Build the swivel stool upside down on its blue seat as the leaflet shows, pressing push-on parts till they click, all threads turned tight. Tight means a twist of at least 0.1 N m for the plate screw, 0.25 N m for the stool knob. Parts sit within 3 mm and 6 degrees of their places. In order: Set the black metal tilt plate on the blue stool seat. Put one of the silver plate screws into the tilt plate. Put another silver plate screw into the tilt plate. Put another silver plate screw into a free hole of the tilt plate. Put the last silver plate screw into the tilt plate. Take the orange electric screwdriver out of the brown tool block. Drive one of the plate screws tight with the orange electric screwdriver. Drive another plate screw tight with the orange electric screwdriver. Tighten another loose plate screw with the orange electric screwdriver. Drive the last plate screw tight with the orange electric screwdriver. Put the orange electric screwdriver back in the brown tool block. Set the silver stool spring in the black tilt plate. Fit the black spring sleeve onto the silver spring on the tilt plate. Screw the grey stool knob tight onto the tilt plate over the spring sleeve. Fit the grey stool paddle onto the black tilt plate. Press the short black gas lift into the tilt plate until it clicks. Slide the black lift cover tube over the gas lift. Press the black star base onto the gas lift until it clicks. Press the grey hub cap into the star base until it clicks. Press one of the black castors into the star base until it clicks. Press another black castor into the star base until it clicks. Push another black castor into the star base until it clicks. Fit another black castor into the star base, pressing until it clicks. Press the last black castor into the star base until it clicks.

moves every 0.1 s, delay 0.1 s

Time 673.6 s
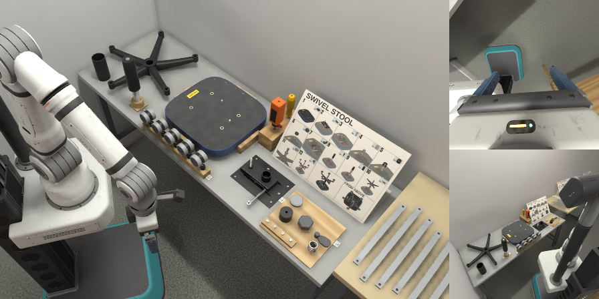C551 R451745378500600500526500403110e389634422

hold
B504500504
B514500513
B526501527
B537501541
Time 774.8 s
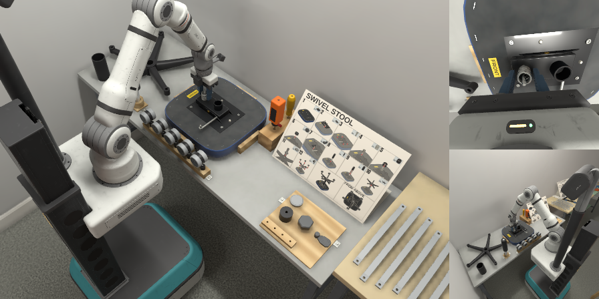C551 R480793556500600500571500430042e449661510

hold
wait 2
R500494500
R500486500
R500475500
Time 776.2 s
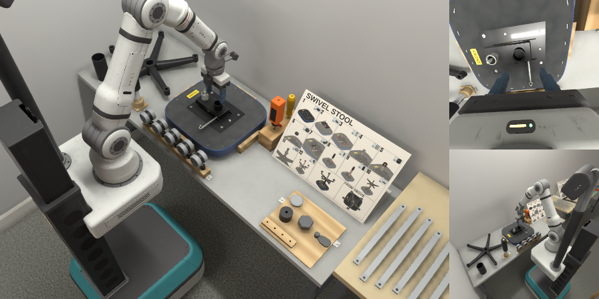C551 R493775533500600501567501426066e448649490

R535507439499505500500
R535509439499505500500
R535510439500505499500
R535511438500506499500
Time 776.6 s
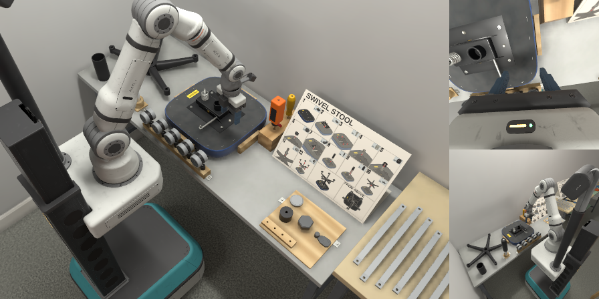C551 R507778508499600500562501422066e455648479

R536511439499506499500
R536511439499506500500
R536512439499505500500
R535512439499505500500
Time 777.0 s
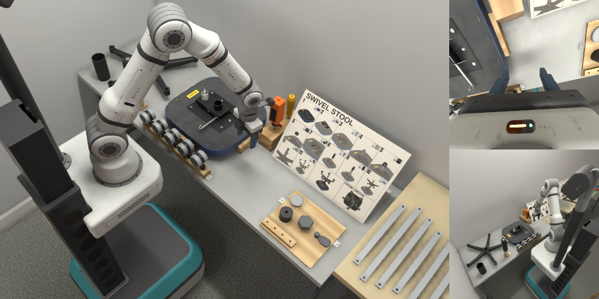C551 R521782484500600501556501417066e465651469

R535512439499505499500
R536512439500505499500
R536512439500505499500
R536514439499505500500
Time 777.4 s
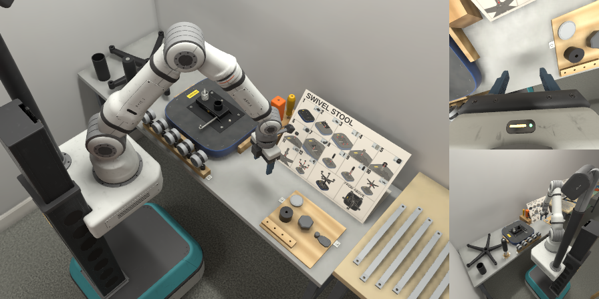C551 R535787459500600501550501413066e475656457

R535517441499505500500
R533522444499504500500
R529525450499503499500
R521526464499502499500
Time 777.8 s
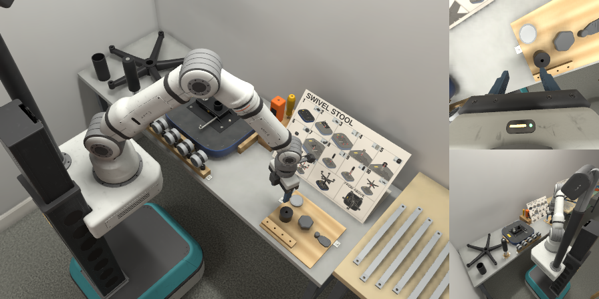C551 R549794436499600500544501410066e485666444

R513524479
R506519491
R503513497
R501506499
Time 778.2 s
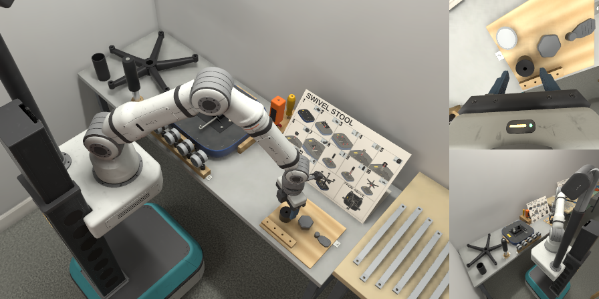C551 R554803428500600500543500410066e492676438

hold
hold
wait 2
R501508500
R501516500
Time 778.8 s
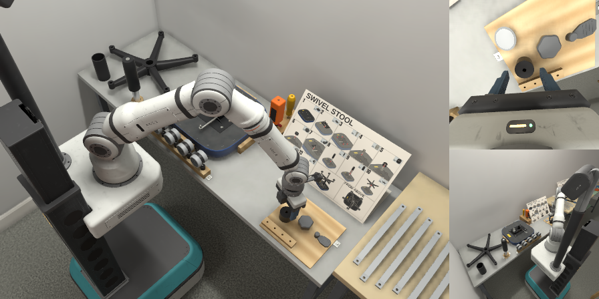C551 R554803428500600500543500410066e492676438

R501523500
R500523500
R499516500
hold
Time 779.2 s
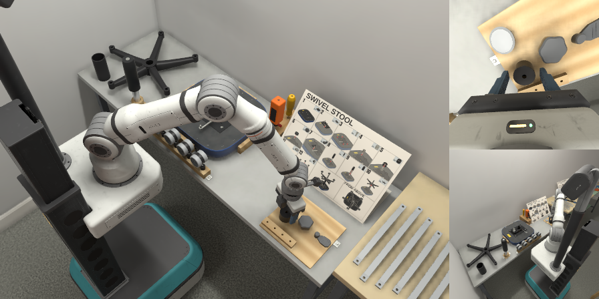C551 R554811428500600500543500410066e496682438

hold
R500499500500501500460
R500500500500501500460
R500500500500500500460
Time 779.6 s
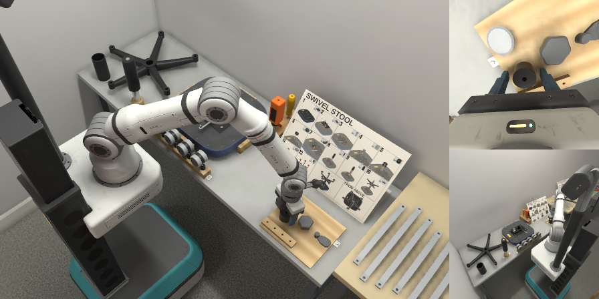C551 R554813428500600500542500409066e496683437

R500500500500500500460
R500500499500500500460
R500500500500500500460
R500500500500500500490
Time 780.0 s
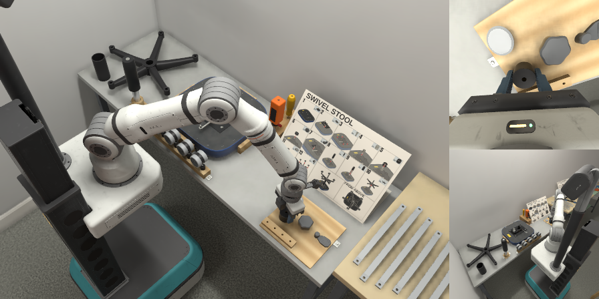C551 R554813428500600500543500409045e496683437

R500500500500500500490
R500500500500500500490
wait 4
R500492500
R499483501
R495470509500499500500
R488464521500498500500
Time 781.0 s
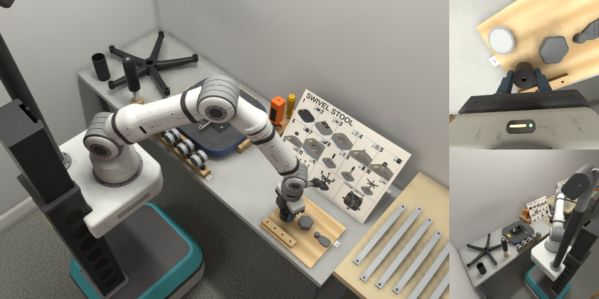C551 R554810428500600500543500409045e495681438

R479463537500497500500
R472468548500497500500
R468473555500496501500
R467477558501496501500
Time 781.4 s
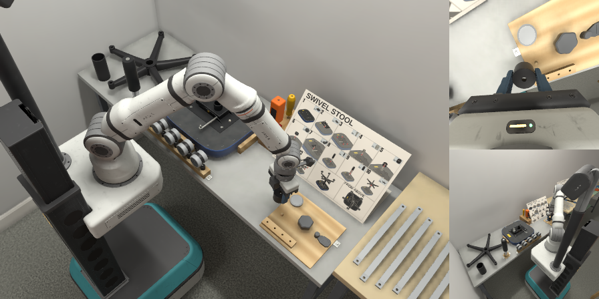C551 R546796441501600499546499411045e486667446

R466480559501496501500
R466482559501495500500
R466482559500495500500
R466482559500495501500
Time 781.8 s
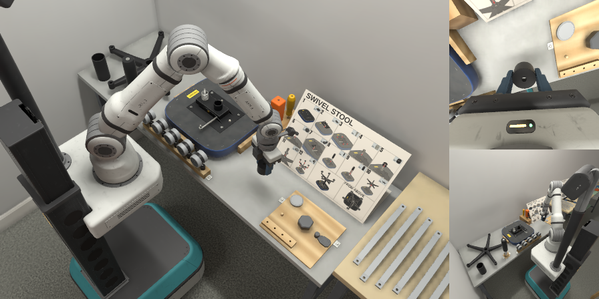C551 R533788464501600500551499414045e475657458

R466482559500495501500
R466482559501494501500
R466482559501494500500
R466483560501494500500
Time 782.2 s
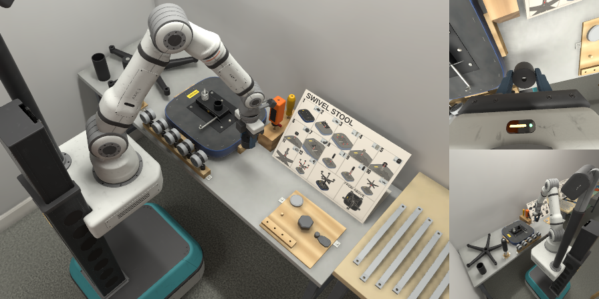C551 R519781488500600499557499418045e464650470

R466485560500495500500
R466485560500495501500
R466487560501495501500
R466488561501495501500
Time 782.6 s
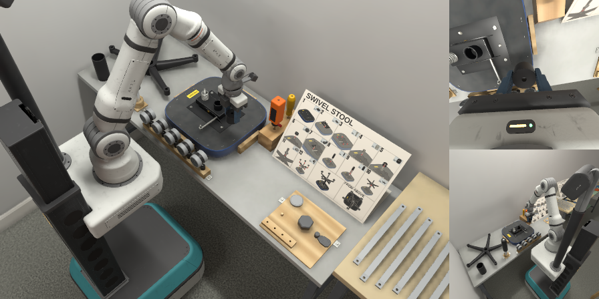C551 R505774512501600499563499422045e453647479

R465491562501495500500
R465494562500496500500
R466500561500496500500
R468506558501497501500
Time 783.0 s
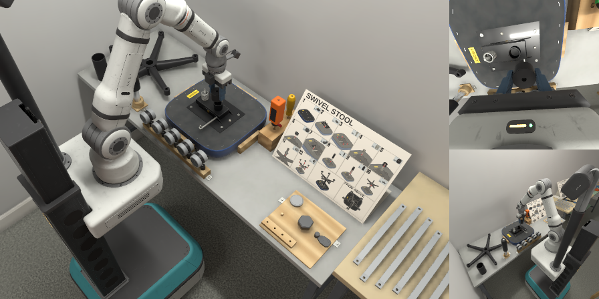C551 R491770536501600499568499427045e445647488

R474517546501497501500
R483525531
R492526515
R497522505
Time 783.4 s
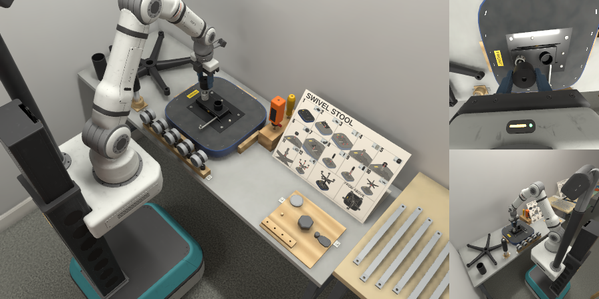C551 R480776555500600499571499429045e444652500

R499515501
R500510500
hold
hold
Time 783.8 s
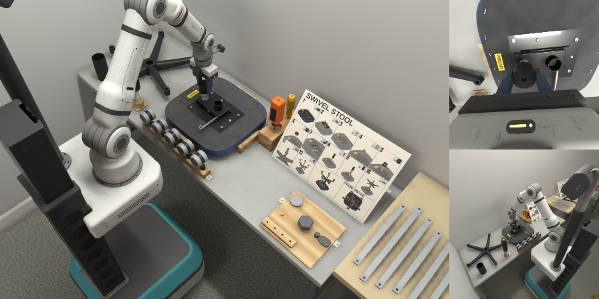C551 R480783556500600500571500429045e445656504

hold
R500500500
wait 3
R499501500
R499503499
R499505499
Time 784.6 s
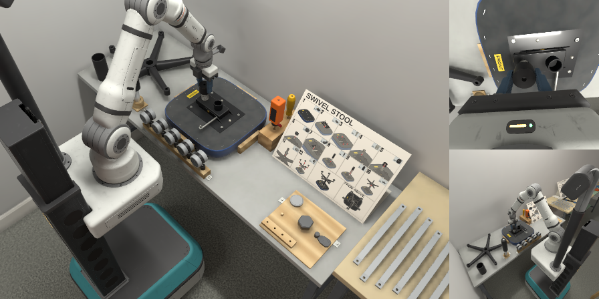C551 R480783556500600500571500429045e446656505

R499506499
R499506500
R500506500
R500506500
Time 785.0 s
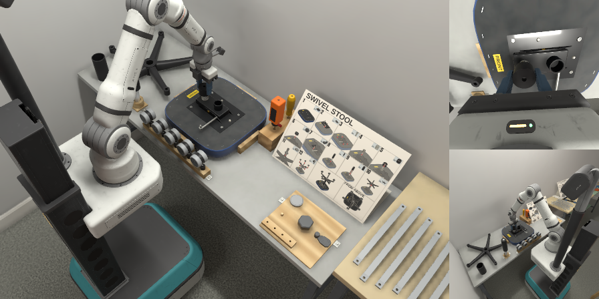C551 R479786556500600500571500429045e446657506

R500506500
R500506500
R500506500
R500506499
